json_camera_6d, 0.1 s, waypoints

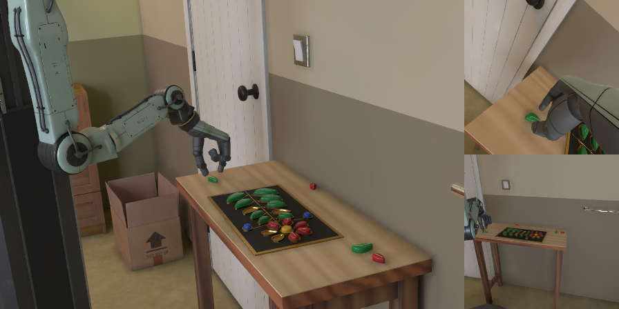R -57 41 1724, 7 96 28, 89 -19 42, 15, tips 20 32 149, 20 81 150, 8 53 89, -13 49 79. Base. Camera 575, -7 -96 -29
{"arm": {"position": [-0.057, 0.041, 1.724], "rotation": [-0.458, -0.223, 0.861, 0.887, -0.186, 0.423], "gripper": 0.015, "thumb": [0.020, 0.032, 0.149], "index": [0.020, 0.081, 0.150], "middle": [0.008, 0.053, 0.089], "ring": [-0.013, 0.049, 0.079]}, "base": [0.000, 0.000, 0.000]}

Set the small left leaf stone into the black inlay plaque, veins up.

{"arm": {"position": [-0.057, 0.050, 1.729], "rotation": [-0.462, -0.221, 0.859, 0.884, -0.187, 0.428], "gripper": 0.016, "thumb": [0.019, 0.032, 0.149], "index": [0.020, 0.081, 0.150], "middle": [0.008, 0.053, 0.090], "ring": [-0.013, 0.049, 0.079]}, "base": [0.001, 0.000, 0.000]}
